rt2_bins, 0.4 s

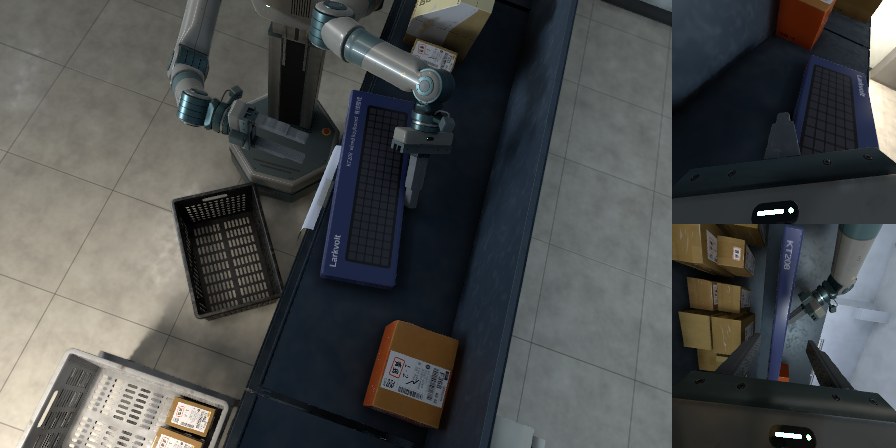R 768 186 1586, 11 99 0, 0 0 100, 85. L 827 460 1582, 74 12 -66, 40 -86 30, 0. Camera 1324 258 2612, -36 4 -93, -22 97 13

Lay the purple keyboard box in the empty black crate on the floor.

0 128 129 128 128 128 128 86 119 98 127 128 128 128 255
